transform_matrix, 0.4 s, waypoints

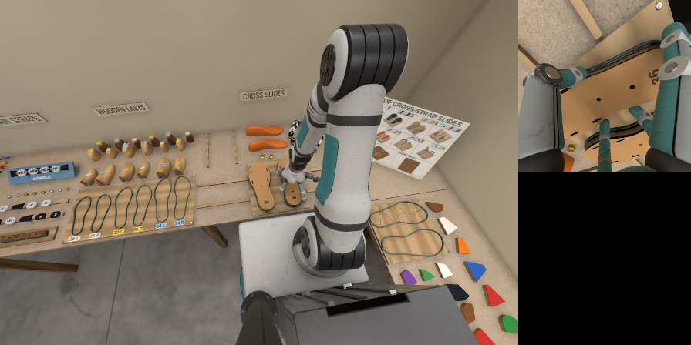R 388 -33 42, 2 -1 -100, -2 100 -1, 83, tips 0 -53 147, 104 -33 137, 28 39 147, -28 39 147, -104 -33 136. Base. Camera 7 177 862, 49 -7 -87, -15 -99 0
matrix: -0.999 -0.024 0.025 0.388 -0.025 1.000 -0.008 -0.033 -0.025 -0.009 -1.000 0.042; gripper: 0.083; thumb: 0.000 -0.053 0.147; index: 0.104 -0.033 0.137; middle: 0.028 0.039 0.147; ring: -0.028 0.039 0.147; little: -0.104 -0.033 0.136
base: 0.000 0.000 0.000

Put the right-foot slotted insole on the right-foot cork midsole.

matrix: -0.999 -0.025 0.025 0.388 -0.025 1.000 -0.009 -0.033 -0.025 -0.009 -1.000 0.039; gripper: 0.079; thumb: 0.000 -0.050 0.146; middle: 0.029 0.036 0.147; ring: -0.029 0.037 0.147; little: -0.104 -0.033 0.137
